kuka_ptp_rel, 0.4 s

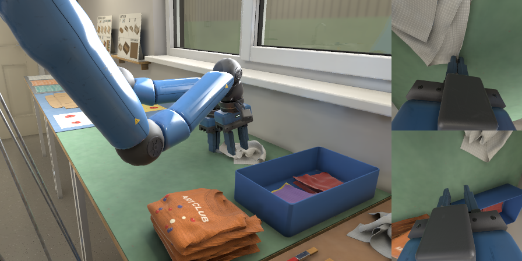R joints -17 25 90 -4 -104 -69, 597 -73 877, 21 -1 -98, 97 -9 21, 34. L joints -9 40 50 -1 -89 -78, 662 131 793, 3 1 -100, -100 -6 -3, 6. Torso joints 638. Base. Camera 38 -713 1209, 52 80 -32, 84 -54 0

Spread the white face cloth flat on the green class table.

R: PTP_REL {A1 -0.02, A2 -0.11, A3 0.24, A4 -0.01, A5 -0.09, A6 0.01}
L: PTP_REL {A1 0.18, A2 -1.26, A3 3.67, A4 0.17, A5 -1.78, A6 -0.21}
L: GRIP(0.9)
